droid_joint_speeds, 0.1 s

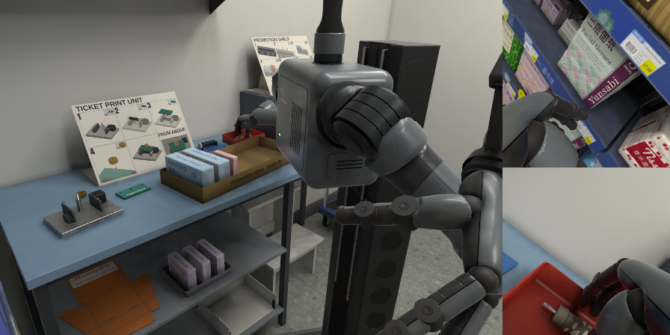R joints -45 36 48 85 42 -27 19, 100 -852 35, 15 -30 -94, 43 -84 33, 43, tips 16 13 124, 26 73 125, 6 72 124, -13 41 66. L joints -40 23 92 129 -94 86 -102, 226 536 348, 87 -28 -40, -11 -91 41, 96, tips 17 13 122, 29 -106 123, 6 -107 125, -18 -107 121. Torso joints 658. Camera 367 745 542, -18 -90 -39, -98 19 0

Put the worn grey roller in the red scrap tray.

[-0.17, 0.08, 0.14, 0.21, 0.10, -0.18, 0.08, 0.59, -0.004, 0.056, 0.001, 0.000, 0.000, 0.000, 0.000, 0.000, 0.000, 0.000, 0.000, 0.000, 0.00, 0.00, 0.00, 0.01, 0.00, 0.00, 0.00, 0.00, 0.000, 0.000, 0.000, 0.000, 0.000, 0.000, 0.000, 0.000, 0.000, 0.000, 0.000, 0.000, 0.000]
